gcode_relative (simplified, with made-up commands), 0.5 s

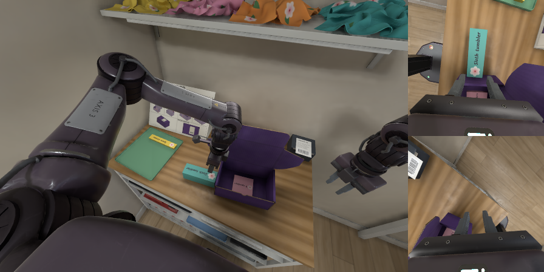R 528 -281 219, 0 0 -100, -73 -69 0, 30. L 459 153 155, -2 14 -99, 99 12 0, 50. Base. Camera 128 34 725, 61 29 -74, 43 -90 0

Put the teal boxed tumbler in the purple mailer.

T1 G91 G1 X0.1 Y-0.3 Z-0.1
T2 G91 G1 X-7.2 Y41.5 Z-22.1 A0.0 B0.0 C0.0 S77.9
